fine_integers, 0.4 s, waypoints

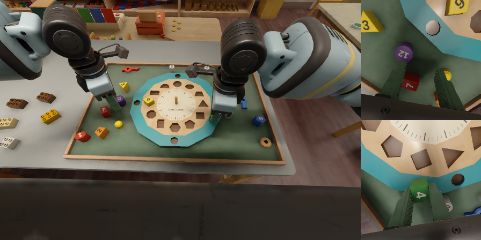R 443 -97 69, 1 0 -100, 99 -16 1, 25. L 482 221 69, 0 0 -100, -87 -50 0, 45. Base. Head 1 60. Camera 214 2 421, 50 1 -87, 2 -100 0
44333,-9709,6858,23846,20395,121,2478,48216,22065,6947,27146,-15757,29,4485,0,0,0,245,10471

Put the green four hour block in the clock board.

45800,-5848,6478,22294,22108,218,1819,46972,26535,6325,26550,-16776,25,4485,-7,-8,-1,240,10467
